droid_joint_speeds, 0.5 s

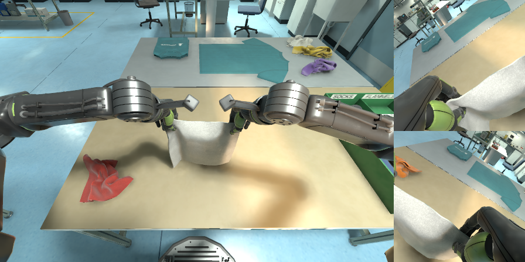R joints 72 47 -69 130 53 -86 78, 432 -110 1050, -2 17 -99, 100 5 -2, 0, tips 14 43 122, 16 58 125, 4 57 124, -12 53 121, -28 55 109. L joints 85 39 -82 127 54 -87 85, 435 76 1054, -1 -10 -99, -100 5 1, 0, tips 17 -50 121, 23 -59 127, 3 -53 124, -13 -50 122, -27 -52 109. Torso joints 478. Base. Head 0 50. Camera 101 0 1442, 64 0 -77, 0 -100 0

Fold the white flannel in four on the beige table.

[0.01, -0.05, -0.08, -0.25, 0.04, 0.14, -0.12, 1.00, 0.000, 0.000, 0.000, 0.000, 0.000, 0.000, 0.000, 0.000, 0.000, 0.000, 0.000, 0.000, 0.000, 0.000, 0.000, -0.05, -0.04, -0.02, -0.24, 0.02, 0.13, -0.15, 0.99, 0.000, 0.000, 0.000, 0.000, 0.000, 0.000, 0.000, 0.000, 0.000, 0.000, 0.000, 0.000, 0.000, 0.000, 0.000, -0.003, 0.000, 0.000, 0.000, 0.00, 0.00]
